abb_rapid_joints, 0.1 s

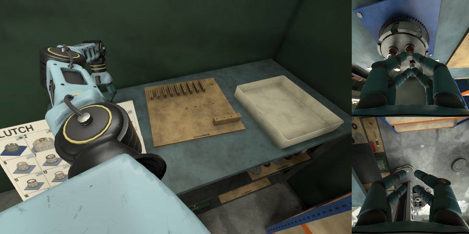R joints 94 64 -84 113 -84 99 -23, 434 -259 274, 0 0 -100, -30 -95 0, 15, tips 19 -16 131, 19 15 131, -19 16 131, -19 -16 131. L joints 95 101 -123 41 -68 94 -89, 112 703 121, -16 -36 -92, 91 -42 0, 9, tips 19 11 130, 19 -14 132, -19 -2 130, -19 10 133. Torso joints 743. Base. Head 58 49. Camera 94 68 641, 34 56 -75, 85 -52 0
T_ROB_R: MoveAbsJ [94.4,63.9,-83.7,113.0,-84.4,98.6,-23.1], vmax, fine, tool0;
T_ROB_R: g_MoveTo 14.7;
T_ROB_R: Set_thumb [18.6,-15.6,130.6];
T_ROB_R: Set_index [18.6,15.4,131.0];
T_ROB_R: Set_middle [-18.6,15.8,130.7];
T_ROB_R: Set_ring [-18.6,-15.6,130.7];
T_ROB_L: MoveAbsJ [94.8,101.3,-123.1,41.0,-67.7,94.2,-88.7], vmax, fine, tool0;
T_ROB_L: g_MoveTo 8.9;
T_ROB_L: Set_thumb [19.1,11.1,130.1];
T_ROB_L: Set_index [18.6,-14.1,131.6];
T_ROB_L: Set_middle [-18.6,-1.8,130.1];
T_ROB_L: Set_ring [-18.6,10.1,133.4];
Set_torso [743.3];
Set_base [0.0,0.0,0.0];
Set_head [58.5,48.7];

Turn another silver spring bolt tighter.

T_ROB_R: Set_thumb [18.6,-15.6,130.4];
T_ROB_R: Set_index [18.6,15.2,130.9];
T_ROB_R: Set_ring [-18.6,-15.3,130.3];
T_ROB_L: MoveAbsJ [94.5,101.8,-122.5,41.8,-68.4,93.8,-88.7], vmax, fine, tool0;
T_ROB_L: g_MoveTo 16.3;
T_ROB_L: Set_thumb [19.1,16.1,130.1];
T_ROB_L: Set_index [18.6,-19.1,131.5];
T_ROB_L: Set_middle [-18.6,-6.8,130.1];
T_ROB_L: Set_ring [-18.6,15.1,132.4];
Set_base [0.1,-0.2,0.0];
Set_head [58.4,48.7];
